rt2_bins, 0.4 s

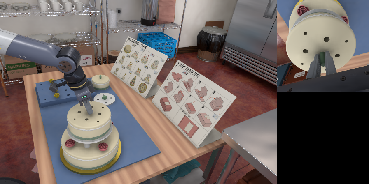R 579 -196 1001, 26 -1 -96, 2 100 0, 13. Base. Camera 410 -829 1502, 44 72 -53, 88 -47 9

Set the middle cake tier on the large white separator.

0 129 127 129 128 129 128 179 128 128 128
